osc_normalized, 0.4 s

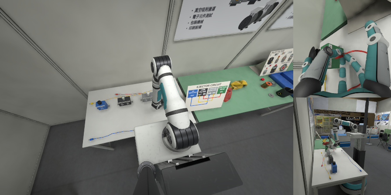R 468 -189 77, 39 -77 -50, -1 54 -84, 9, tips 0 -12 145, 89 -29 145, 6 10 145, -6 12 147, -87 -45 142. Base. Camera 6 172 977, 50 -11 -86, -21 -98 0

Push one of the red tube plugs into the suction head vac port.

[0.021, -0.039, -0.120, -0.011, 0.157, -0.087, 0.77, 0.000, 0.026, -0.032, 0.000, 0.000, 0.000, -0.018, -0.022, -0.028, 0.016, -0.028, -0.031, -0.020, -0.009, -0.011, -0.002, 0.000, 0.000]
